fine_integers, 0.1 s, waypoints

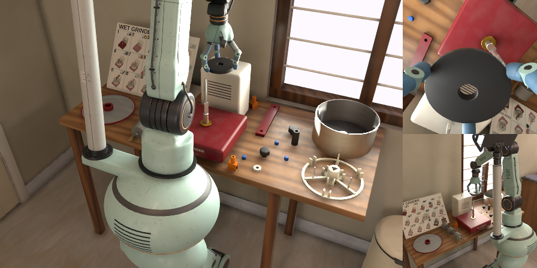R 371 24 318, 2 -2 -100, -4 100 -2, 92, tips 0 -57 147, 46 26 146, -46 25 147. Base. Camera -789 -484 979, 71 36 -61, 44 -90 -2
37097,2400,31843,-703,31247,-286,9205,0,-5652,14657,4618,2566,14647,-4623,2537,14658,0,0,0

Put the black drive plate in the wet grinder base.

34149,5570,30542,-177,31406,-114,7596,0,-4330,14572,2515,1471,14350,-2530,1433,14358,-31,42,-2
